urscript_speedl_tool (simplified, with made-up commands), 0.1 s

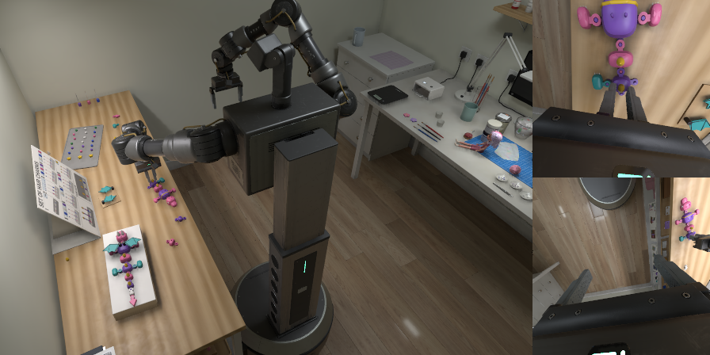R -169 883 1437, 0 100 0, -89 0 -46, 110. L -552 1254 1353, 0 100 0, -88 0 -47, 19. Base. Camera 1299, 0 68 73, 100 0 0

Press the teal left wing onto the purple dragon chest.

right: speedl(in_tool([0.000, 0.000, 0.000, 0.00, 0.00, 0.00]), a=5)
right: rq_move(0)
left: speedl(in_tool([0.051, 0.095, -0.109, 0.00, 0.00, 0.51]), a=5)
left: rq_move(211)
set_base([0.000, 0.000, 0.00])
